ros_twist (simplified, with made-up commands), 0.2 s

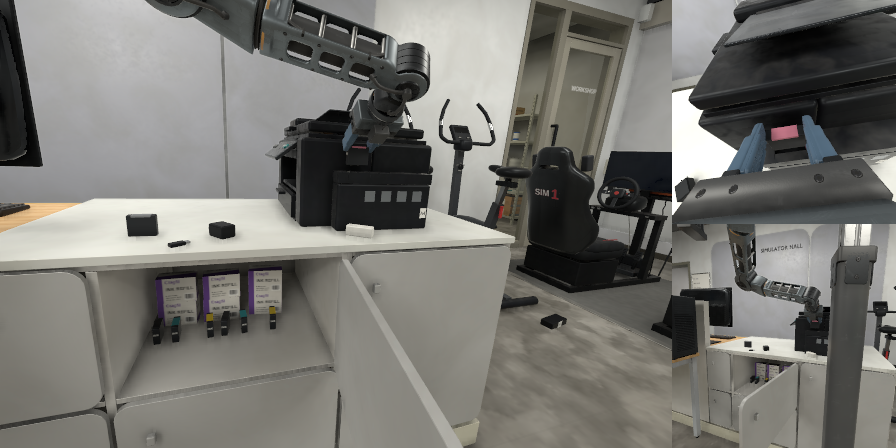R 733 -282 499, 83 -21 -51, -25 -97 -1, 51. Camera 149 156 480, 81 -54 -24, -54 -84 5

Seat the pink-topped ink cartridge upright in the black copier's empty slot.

twist: {linear: {x: 0.013, y: -0.005, z: -0.022}, angular: {x: 0.00, y: 0.00, z: 0.00}}
gripper: {position: 0.048}
